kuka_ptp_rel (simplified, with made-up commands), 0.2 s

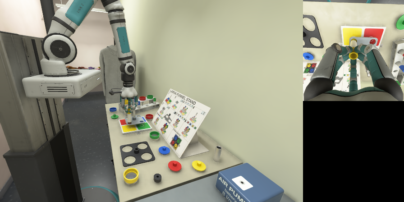R joints -31 27 142 0 11 -23, 327 163 139, 0 0 -100, 59 81 0, 19, tips 0 -18 146, 16 -6 146, 10 14 146, -10 14 146, -17 -5 146. Torso joints 865. Base. Camera 406 -648 473, 7 94 -32, 100 -7 2

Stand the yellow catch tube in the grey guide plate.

PTP_REL {A1 0.05, A2 0.93, A3 -0.83, A4 0.41, A5 0.71, A6 -0.46}
GRIP(3.9)
